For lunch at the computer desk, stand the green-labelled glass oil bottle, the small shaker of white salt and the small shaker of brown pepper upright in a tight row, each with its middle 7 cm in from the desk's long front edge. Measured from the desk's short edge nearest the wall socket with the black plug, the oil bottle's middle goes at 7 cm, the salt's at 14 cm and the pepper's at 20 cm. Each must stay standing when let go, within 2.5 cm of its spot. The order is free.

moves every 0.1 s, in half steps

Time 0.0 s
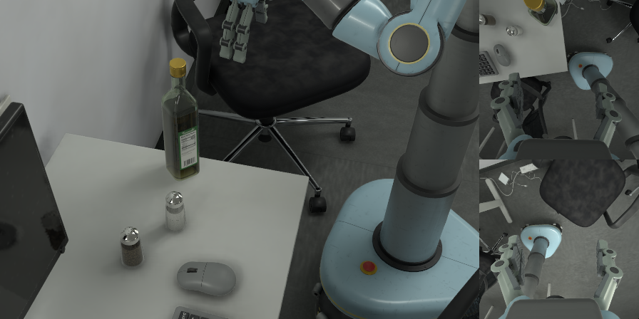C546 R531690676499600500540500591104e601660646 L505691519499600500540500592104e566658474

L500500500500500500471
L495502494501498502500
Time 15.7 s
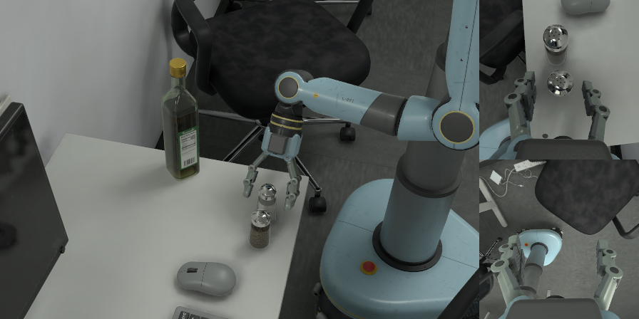C546 R531726676499600500540500591104e600696646 L518764490479581445407500536074e600705487

L505440568489528505500
L491448566487532506500
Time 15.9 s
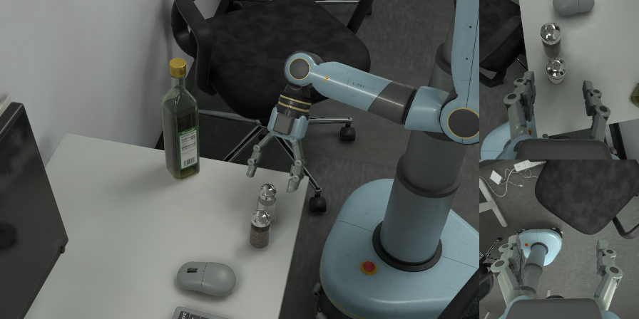C546 R531726676499600500540500591104e600696646 L519759495474579445409499541074e605707494

L473458561486534507500
L461464558485536509530
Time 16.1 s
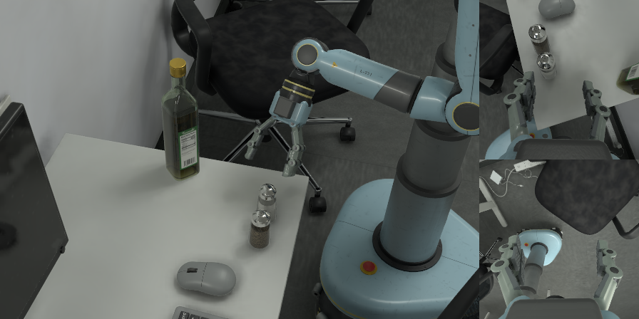C546 R531726677499600500540500591104e600696646 L517753503464575445416500554074e609708501

L447468556485536511500
L440468555488536512500
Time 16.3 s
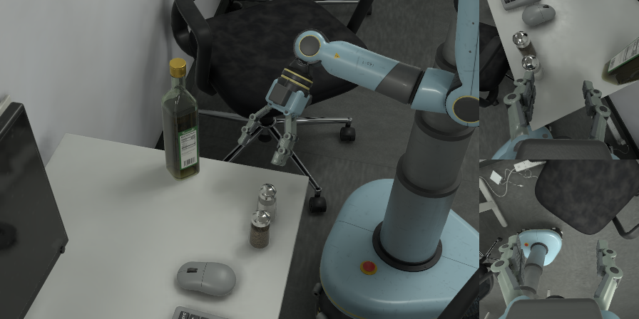C546 R531726677499600500540500591104e600696646 L512750509455571446424500565074e610709508

L429468556489536514500
L423470556489536514500
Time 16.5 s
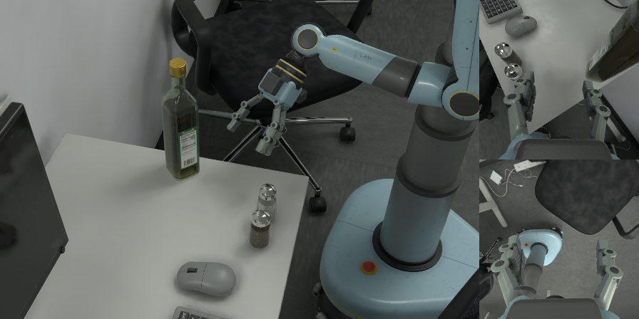C546 R531726676499600500540500591104e600696646 L505747515445567449432500574074e609710512

L419472558491534513500
L422472559493532512500
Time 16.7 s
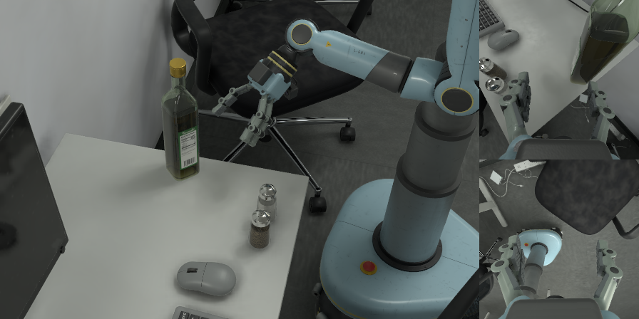C546 R531726676499600500540500591104e600696646 L497744521437562454442500581093e606710516

L437476549494526511500
L457484536497518508500
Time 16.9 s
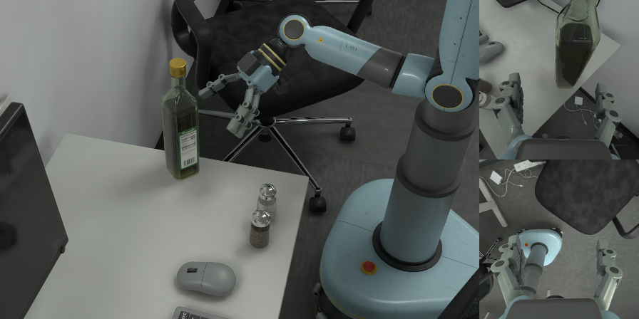C546 R531726677499600500540500591104e600696646 L490741526430558459450500586104e602710518

L480492518
hold
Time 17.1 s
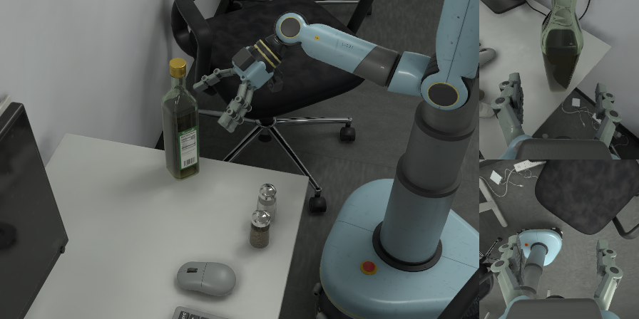C546 R531726677499600500540500591104e600696646 L487740528428557461453500588104e601710519

L501500502
hold
L499500498
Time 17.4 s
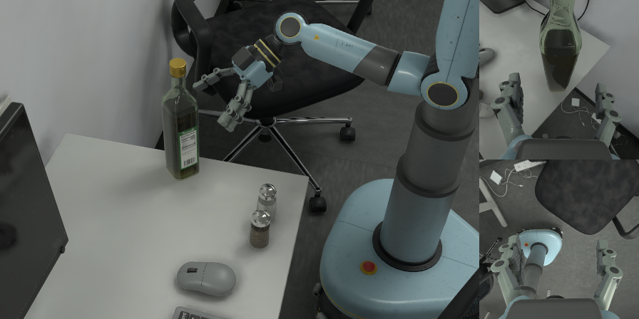C546 R531726676499600500540500591104e600696646 L487740529428557461453500588104e601710520

L488502493
L474504486
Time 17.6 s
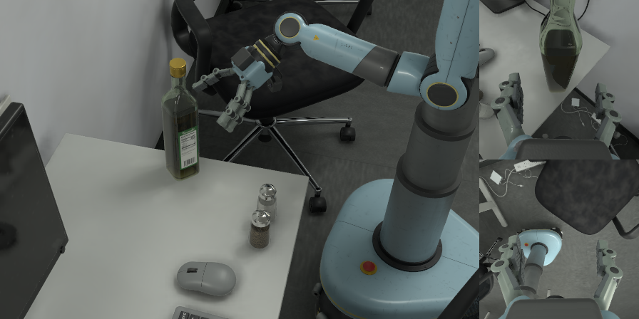C546 R531726677499600500540500591104e600696646 L486741528428557461453500588104e600710519

L455506475
L441508468
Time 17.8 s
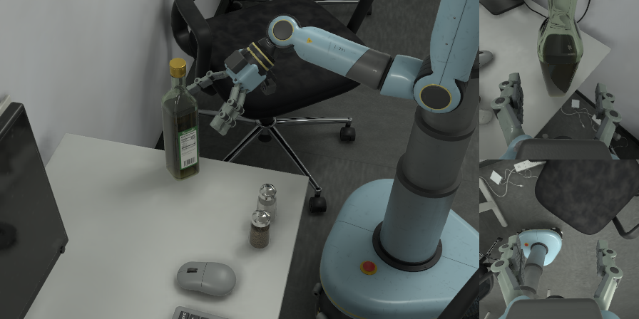C546 R531726677499600500540500591104e600696646 L482741526428557461453500588104e596711516

L440506466
L449506471500500500471
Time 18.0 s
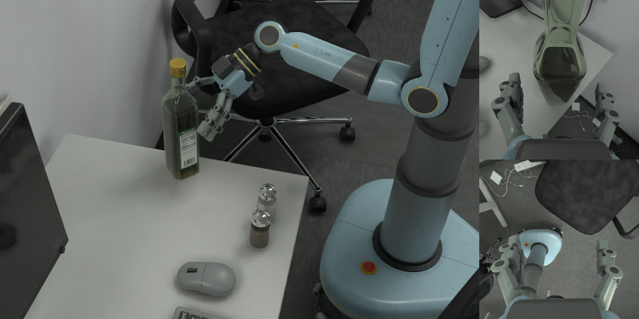C546 R531726676499600500540500591104e600696646 L475742522428557461453500588104e589710512

L464504479
L476502487500500500460
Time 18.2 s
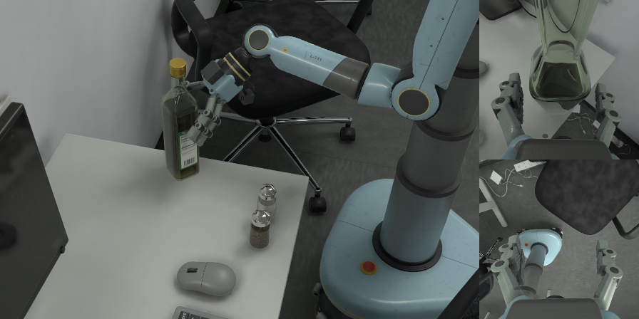C546 R531726676499600500540500591104e600696646 L471743520428557461453500588104e585710510

L486500493500500500460
L495500498500500500460
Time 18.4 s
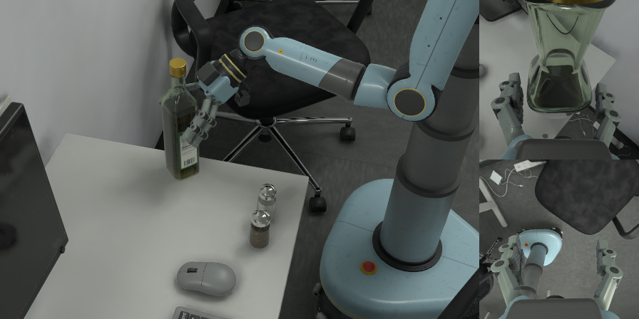C546 R531726676499600500540500591104e600696646 L470743519428557461453500588104e583709510

hold
L500498500500500500460
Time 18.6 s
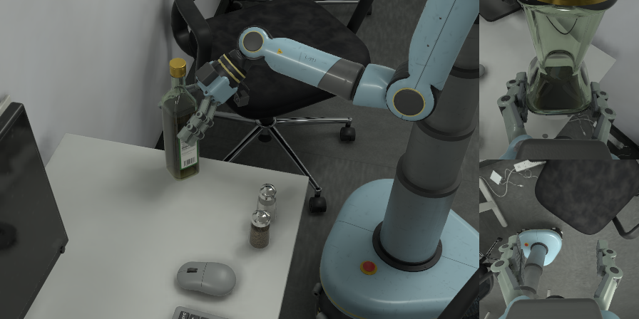C546 R531726677499600500540500591104e600696646 L469743519428557461453500588084e583709510

L500500500500500500467
L502498499
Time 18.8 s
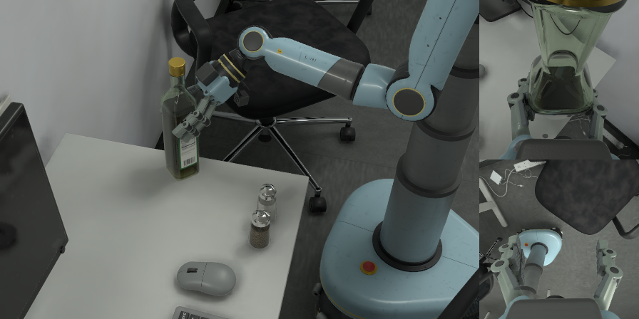C546 R531726676499600500540500591104e600696646 L469743519428557461453500588063e583709510

L504490500
L508478498500502500500
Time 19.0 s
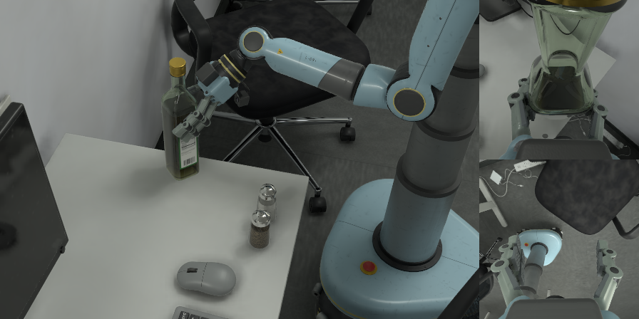C546 R531726676499600500540500591104e600696646 L470743519428557461453500588062e584709509

L525466493498504501500
L545466488498506501500
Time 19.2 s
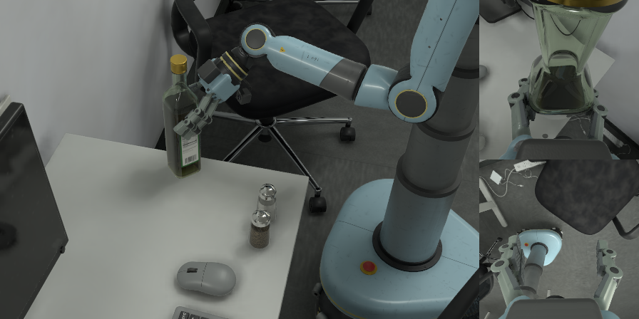C546 R531726677500600500540500591104e600696646 L471740519427557462454500589062e585710508

L568476481500506500500
L579486476501508502500
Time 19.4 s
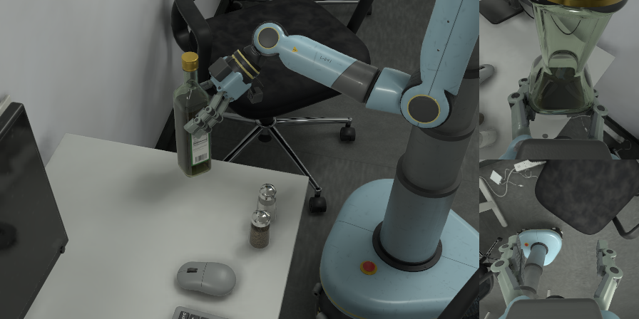C546 R531726676499600500540500591104e600696646 L478738517427558464456500590062e591710504

L586496475499510503500
L586500475498510501500
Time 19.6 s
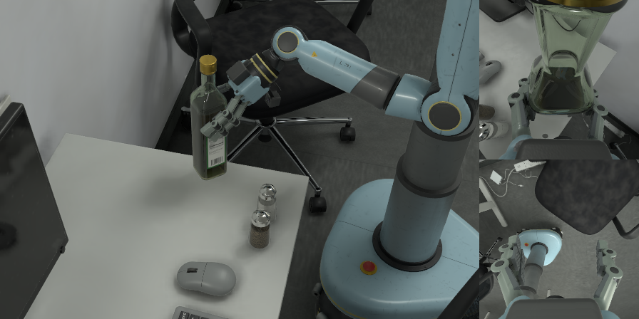C546 R531726676500600500540500591104e600696646 L484738515426558466458500591062e600709498

L586498475498510501500
L583496474500510500500
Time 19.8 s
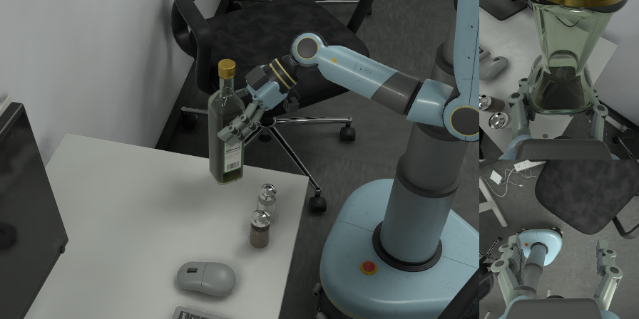C546 R531726676499600500540500591104e600696646 L495738512424557469462500593062e608706493

L585496473500510500500
L584492476498510501500
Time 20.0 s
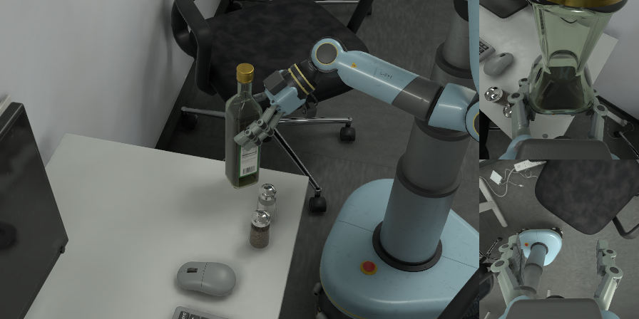C546 R531726676499600500540500591104e600696646 L503738509423557472466500594062e616703487

L578490479498510501500
L567490482500508500500
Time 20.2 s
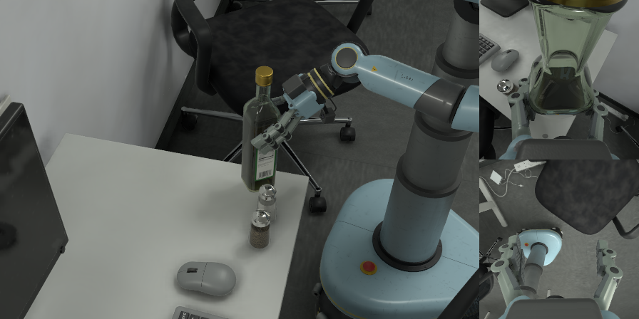C546 R531726676499600500540500591104e600696646 L510738508422557474468500595062e624698482

L546498485500506500500
L527506492
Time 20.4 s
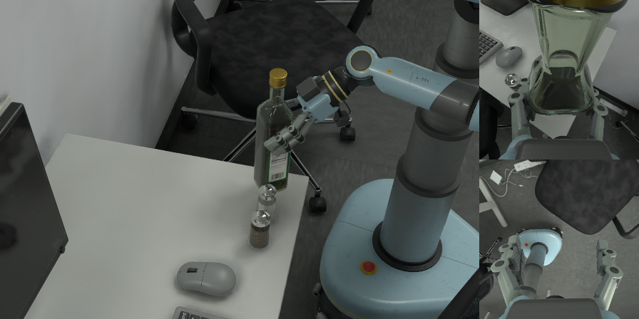C546 R531725676499600500540500591104e600696646 L517737506421557477472500596062e628694477

L512504497498502501500
hold
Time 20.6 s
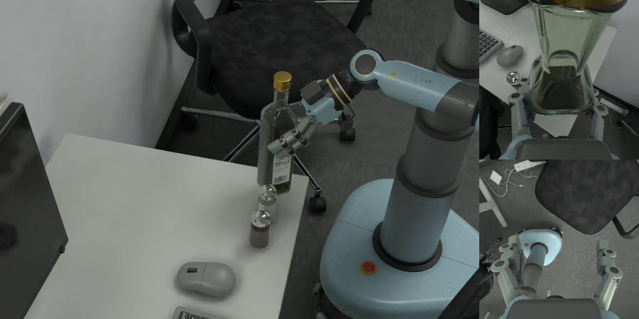C546 R531726676499600500540500591104e600696646 L518738505421557477472500596062e630693477

L504496500
hold
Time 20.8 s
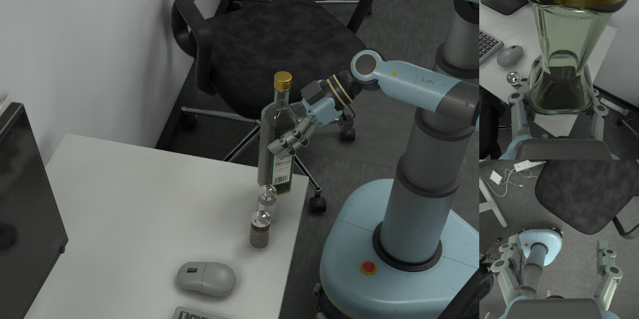C546 R531726676499600500540500591104e600696646 L518738505421557477472500596062e630693477

L503498501
L501502502
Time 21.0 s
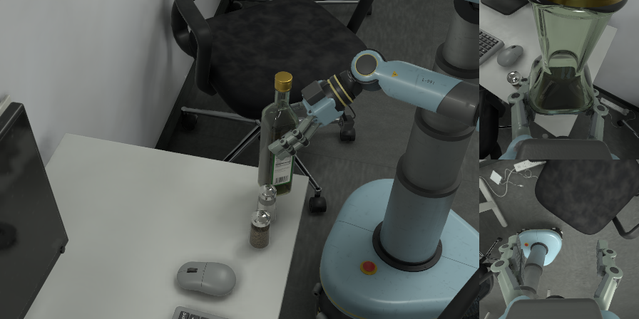C546 R531726676499600500540500591104e600696646 L518738505421557477472500596062e630693477

L501508502
L502516499
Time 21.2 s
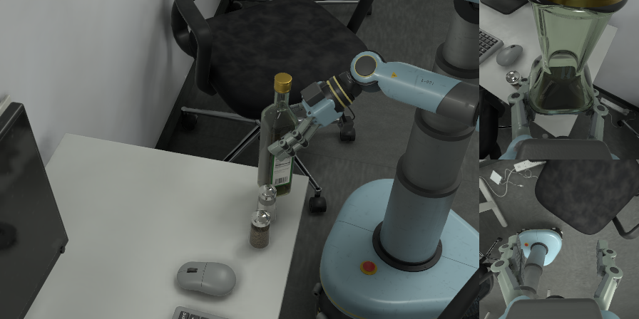C546 R531726676499600500540500591104e600696646 L518740505421557477472500596062e630693478

L502520499
L503516501
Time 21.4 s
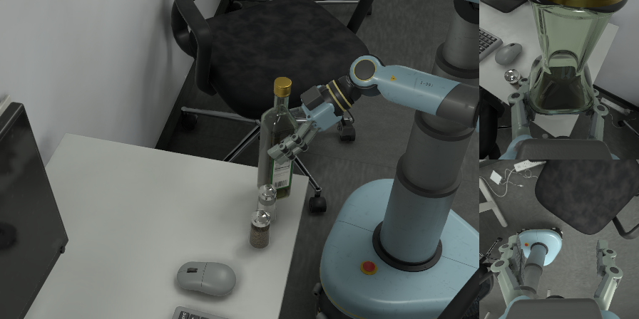C546 R531726676499600500540500591104e600696646 L518742505421557477472501596062e630694479

L501512502502500499520
hold
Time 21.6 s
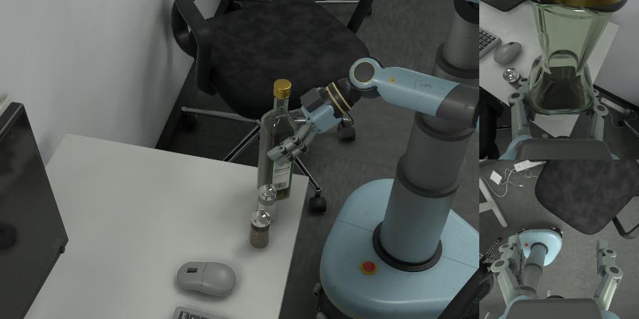C546 R531725676499600500540500591104e600696646 L518743505421557477473500596062e630694479

hold
hold
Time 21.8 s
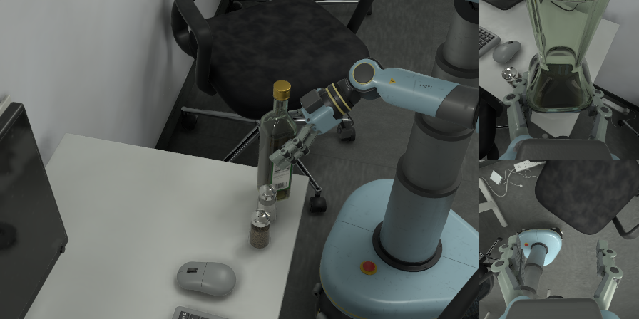C546 R531726676499600500540500591104e600696646 L518744505421557478473500596083e630694479

hold
hold
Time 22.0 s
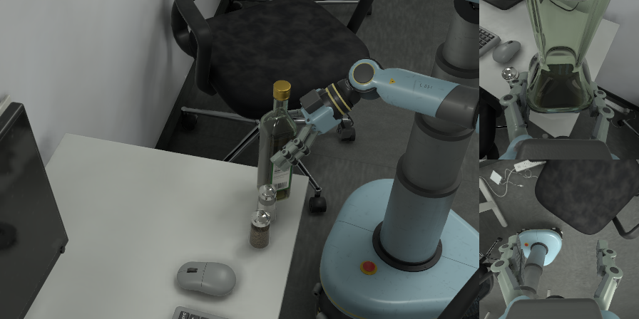C546 R531726676499600500540500591104e600696646 L518744505421557478472500596085e630694479

hold
hold
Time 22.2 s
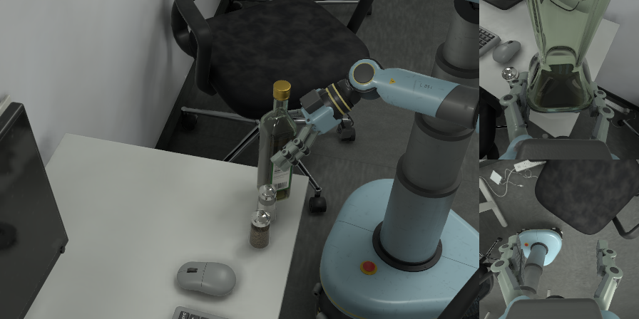C546 R531726676499600500540500591104e600696646 L518744505421557478472500596084e630694479

hold
L517500503500500500520
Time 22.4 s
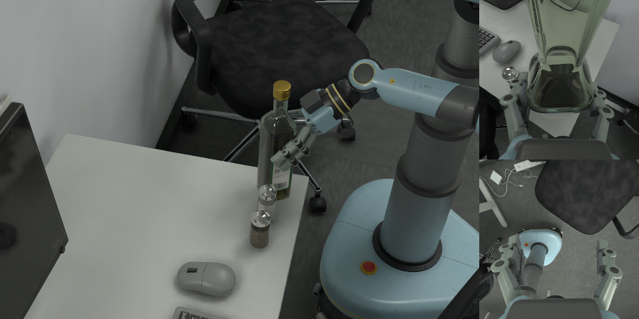C546 R531726676499600500540500591104e600696646 L518744505421557478472500596084e630694479

L536500505
L562500506
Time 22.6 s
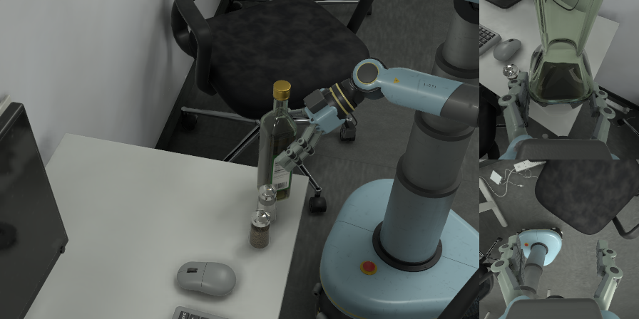C546 R531726676499600500540500591104e600696646 L521744506421557478473500596092e634693481

L581498504
L592500499
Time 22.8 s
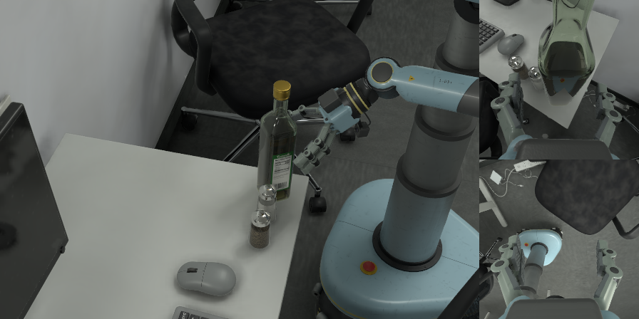C546 R531726676499600500540500591104e600696646 L529744506421557477472500596104e642689484

L590500493
L572500493
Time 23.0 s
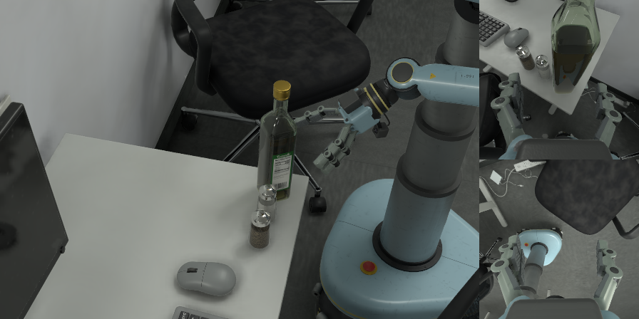C546 R531726677499600500540500591104e600696646 L539744506421557478473500596104e651684486

L550500494
L525500497
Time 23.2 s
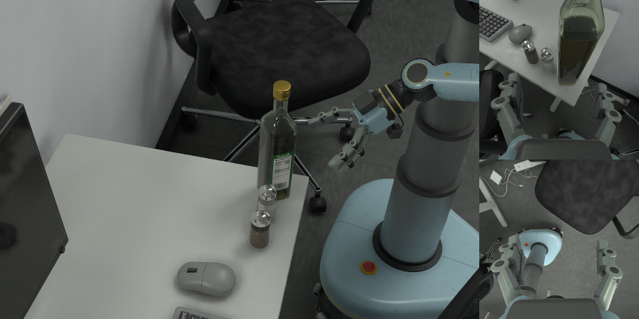C546 R531726676499600500540500591104e600696646 L544744505421558478473500596104e656679488

hold
L500500500498500501500
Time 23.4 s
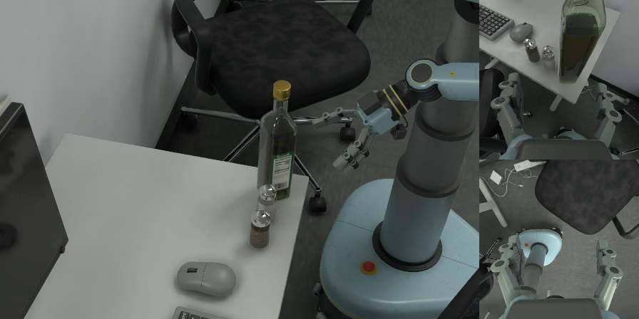C546 R531726677499600500540500591104e600696646 L546744505421557478473500596104e657679488

hold
hold
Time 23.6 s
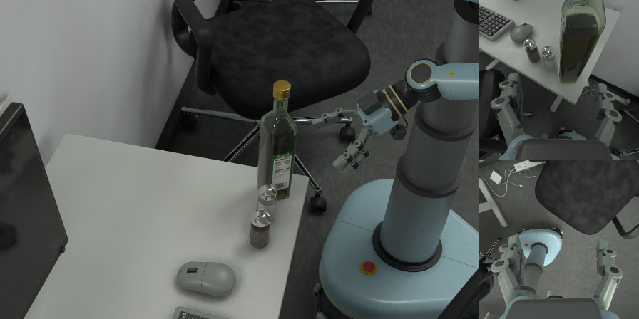C546 R531726676499600500540500591104e600696646 L545744505421557477473500596104e657679489

hold
hold
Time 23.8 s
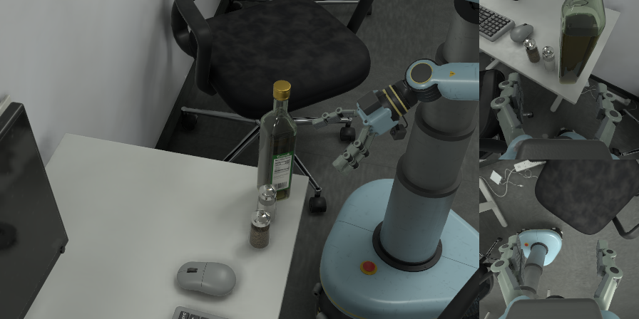C546 R531726677499600500540500591104e600696646 L545744505421557477473501596104e657679489

hold
hold
